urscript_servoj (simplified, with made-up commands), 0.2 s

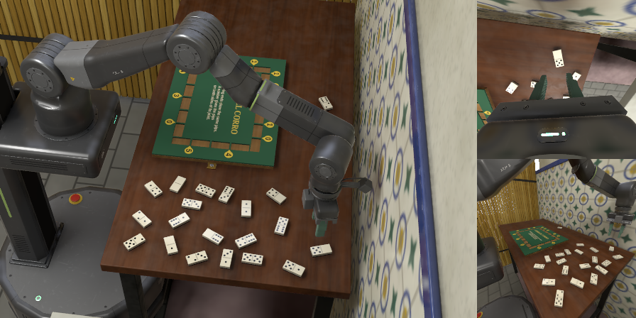R joints 14 70 37 0 73 -26, 739 -241 110, -1 0 -100, 21 -98 0, 38. Torso joints 480. Base. Camera 659 -1175 1373, -8 66 -75, 99 13 1
servoj([0.2497, 1.2274, 0.6504, -0.0014, 1.2666, -0.4620])
rq_move(166)
set_torso([0.480])
set_base([0.000, 0.000, 0.0000])

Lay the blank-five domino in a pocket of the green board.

servoj([0.2460, 1.3049, 0.5805, -0.0012, 1.2602, -0.5108])
set_base([0.000, 0.000, 0.0003])
